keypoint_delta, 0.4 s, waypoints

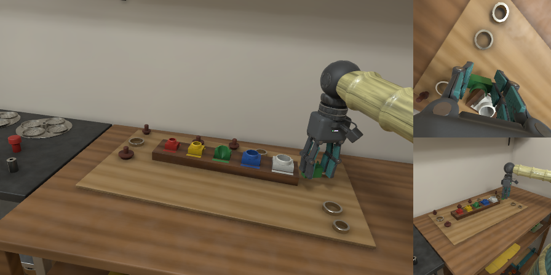R 314 372 662, 0 100 0, -98 0 -20, 47. Base. Camera 461, 3 42 91, 100 -7 0

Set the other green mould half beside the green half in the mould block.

R349474561495500480504500517 B500500500
